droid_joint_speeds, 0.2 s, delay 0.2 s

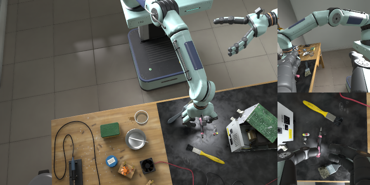R joints -23 77 -38 39 0 73 87, 833 -54 67, 19 5 -98, -20 -98 -9, 27, tips 0 -25 158, 15 24 160, -15 24 160. L joints 11 29 -9 106 27 98 -86, 535 136 289, -2 -97 -23, -99 5 -11, 152, tips 0 92 177, 15 -91 178, -15 -91 178. Torso joints 480. Camera 1094 -330 1180, -40 3 -91, 24 97 -7

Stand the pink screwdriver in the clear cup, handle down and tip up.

[0.03, 0.05, 0.00, -0.11, -0.01, 0.07, 0.02, 0.82, 0.000, 0.000, 0.000, 0.000, 0.000, 0.000, 0.000, 0.000, 0.000, 0.00, 0.01, 0.00, -0.01, 0.00, 0.00, 0.00, 0.00, 0.000, 0.000, 0.000, 0.000, 0.000, 0.000, 0.000, 0.000, 0.000, 0.000]
